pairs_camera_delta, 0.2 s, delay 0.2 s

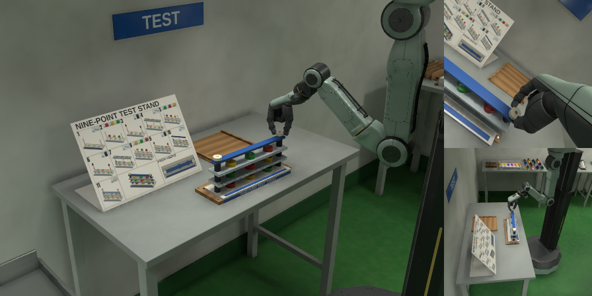R 211 -63 1777, -1 91 42, -69 -31 65, 5, tips 7 40 149, 32 74 150, 8 54 84, -13 51 75. Base. Camera 863, 0 -90 -43

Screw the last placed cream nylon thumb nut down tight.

position x=+0 y=+0 z=+0 rotation rx=+0.0 ry=+0.1 rz=+0.0 grip=-5 thumb thumb_x=+15 thumb_y=+8 thumb_z=-2 index index_x=-10 index_y=-7 index_z=-3 middle middle_x=+0 middle_y=+0 middle_z=-1 ring ring_x=+0 ring_y=+0 ring_z=+0 | base forward=+0 left=+0 turn_left=+0.0
